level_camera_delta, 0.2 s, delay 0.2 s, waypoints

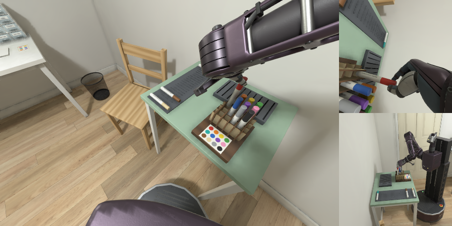R 213 219 294, 76 65 0, 4 -4 100, 4, tips 14 27 104, 14 50 105, 5 37 53, -9 36 47, -18 35 43. Base. Camera 410, 0 79 61, 100 0 0

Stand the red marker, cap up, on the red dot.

R500502499500500500496t502514496i502486494m500499501r500500500l500500500 B500500500
